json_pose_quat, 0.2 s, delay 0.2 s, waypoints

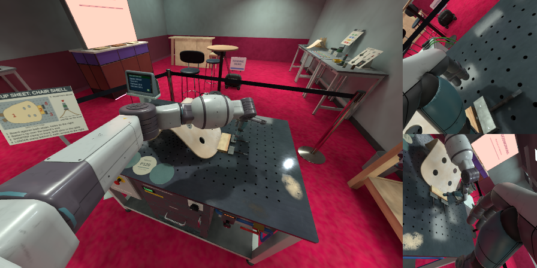R 465 -440 1225, 50 0 -87, 49 83 28, 64, tips 22 16 153, 30 100 154, 6 100 155. L 862 -36 964, 1 16 -99, -100 8 0, 119, tips 21 14 152, 30 -130 153, 6 -128 155. Base. Head 14 40. Camera 173 21 1496, 74 19 -65, 25 -97 0
{"right": {"position": [0.465, -0.440, 1.225], "rotation": [0.248, 0.285, 0.923, 0.077], "gripper": 0.064, "thumb": [0.022, 0.016, 0.153], "index": [0.030, 0.100, 0.154], "middle": [0.006, 0.100, 0.155]}, "left": {"position": [0.862, -0.036, 0.964], "rotation": [0.061, -0.675, 0.733, 0.055], "gripper": 0.119, "thumb": [0.021, 0.014, 0.152], "index": [0.030, -0.130, 0.153], "middle": [0.006, -0.128, 0.155]}, "base": [0.000, 0.000, 0.000], "head": [0.251, 0.705]}

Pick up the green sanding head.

{"right": {"position": [0.466, -0.439, 1.226], "index": [0.030, 0.099, 0.154]}, "left": {"position": [0.864, -0.033, 0.967], "thumb": [0.021, 0.014, 0.151], "middle": [0.005, -0.129, 0.154]}}
